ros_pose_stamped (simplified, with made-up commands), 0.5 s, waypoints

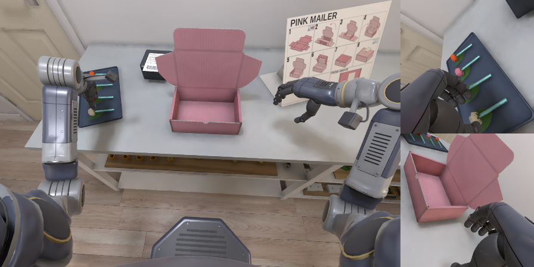R 458 -233 148, 15 14 -98, 69 70 21, 62, tips 15 9 124, 21 86 125, 4 85 125, -13 86 122, -27 88 109. L 524 403 75, -7 18 -98, -94 -35 0, 38, tips 15 -20 124, 21 -74 125, 4 -73 125, -12 -74 122, -28 -76 110. Base. Camera 103 4 564, 53 3 -85, 5 -100 0
right_pose: {position: {x: 0.4584, y: -0.2333, z: 0.1477}, orientation: {x: 0.378, y: 0.920, z: 0.095, w: 0.043}}
right_gripper: {position: 0.0618}
right_thumb: {thumb_x: 0.0151, thumb_y: 0.0086, thumb_z: 0.1242}
right_index: {index_x: 0.0209, index_y: 0.0855, index_z: 0.1249}
right_middle: {middle_x: 0.0038, middle_y: 0.0852, middle_z: 0.1250}
right_ring: {ring_x: -0.0128, ring_y: 0.0856, ring_z: 0.1217}
right_little: {little_x: -0.0274, little_y: 0.0879, little_z: 0.1092}
left_pose: {position: {x: 0.5241, y: 0.4033, z: 0.0751}, orientation: {x: -0.817, y: 0.568, z: 0.079, w: 0.055}}
left_gripper: {position: 0.0380}
left_thumb: {thumb_x: 0.0149, thumb_y: -0.0204, thumb_z: 0.1243}
left_index: {index_x: 0.0210, index_y: -0.0737, index_z: 0.1252}
left_middle: {middle_x: 0.0038, middle_y: -0.0731, middle_z: 0.1249}
left_ring: {ring_x: -0.0122, ring_y: -0.0737, ring_z: 0.1215}
left_little: {little_x: -0.0276, little_y: -0.0758, little_z: 0.1095}
base: {forward: 0.0000, left: 0.0000, turn_left: 0.000}

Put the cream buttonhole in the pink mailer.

right_pose: {position: {x: 0.4581, y: -0.2335, z: 0.1480}, orientation: {x: 0.378, y: 0.920, z: 0.097, w: 0.045}}
right_gripper: {position: 0.0620}
right_thumb: {thumb_x: 0.0158, thumb_y: 0.0081, thumb_z: 0.1244}
right_index: {index_x: 0.0208, index_y: 0.0854, index_z: 0.1249}
right_ring: {ring_x: -0.0127, ring_y: 0.0857, ring_z: 0.1217}
right_little: {little_x: -0.0275, little_y: 0.0872, little_z: 0.1092}
left_pose: {position: {x: 0.5271, y: 0.4015, z: 0.0501}, orientation: {x: -0.817, y: 0.569, z: 0.078, w: 0.056}}
left_gripper: {position: 0.0287}
left_thumb: {thumb_x: 0.0149, thumb_y: -0.0254, thumb_z: 0.1243}
left_index: {index_x: 0.0210, index_y: -0.0697, index_z: 0.1252}
left_middle: {middle_x: 0.0038, middle_y: -0.0696, middle_z: 0.1249}
left_ring: {ring_x: -0.0122, ring_y: -0.0682, ring_z: 0.1215}
left_little: {little_x: -0.0276, little_y: -0.0723, little_z: 0.1095}
base: {forward: 0.0004, left: 0.0000, turn_left: 0.000}
